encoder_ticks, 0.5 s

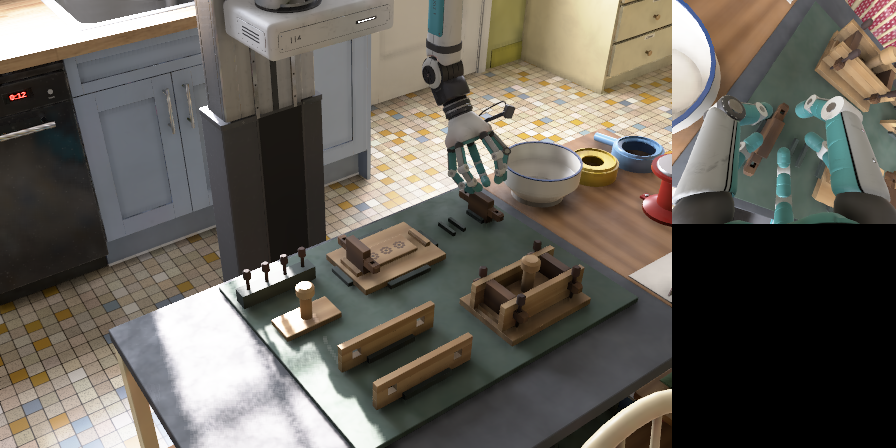R joints -34 52 127 36 -38 107, 508 197 107, 63 -1 -78, -26 -95 -19, 56, tips 0 -36 147, 34 -12 147, 22 29 147, -21 29 147, -34 -11 146. Torso joints 854. Base. Camera 1451 -829 956, -68 46 -57, 57 82 -2
1657,2641,3490,2458,1613,3266,56,0,-36,147,34,-12,147,22,29,147,-21,29,147,-34,-11,146,854,0,0,2048

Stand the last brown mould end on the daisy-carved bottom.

1658,2715,3446,2436,1589,3293,44,0,-30,147,29,-10,147,18,25,147,-18,25,147,-30,-10,147,854,0,0,2048
